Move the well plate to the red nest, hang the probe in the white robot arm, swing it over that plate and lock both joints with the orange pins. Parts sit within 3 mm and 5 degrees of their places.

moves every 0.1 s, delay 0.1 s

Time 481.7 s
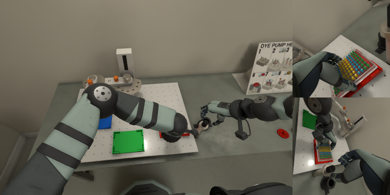C553 R562624317500600499432500573037t513514605i518564606m503565605r490565602e624583254 L531653327522597506509504400076t513505604i517417605m503417605r489417602e470571302 E494553

hold
hold
hold
L500502500500500501500
L500505502500500502500
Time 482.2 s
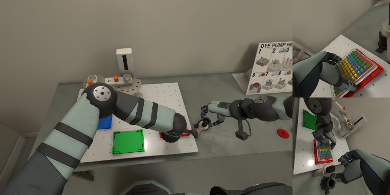C553 R562624317500600499432500573037t513514605i518564606m503565605r490565602e624583254 L530653327522597506509504400076t513505604i517417605m503417605r489417602e470571302 E494553

L500506502e502508500
L499506500e498511501
L499505500e498510502
L499504499501500500500e499510500
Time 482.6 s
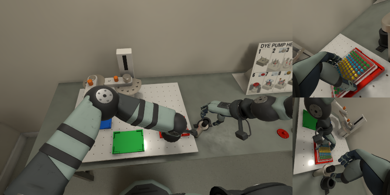C553 R562624317500600499432500573037t513514605i518564606m503565605r490565602e624583254 L530656328520598506509504400076t513505604i517417605m503417605r489417602e470574302 E494553

L499503499
hold
hold
R498507500501500500500t500503500i500498500m500498500r500498500 Lt499483502i500509502m500505501r500502500
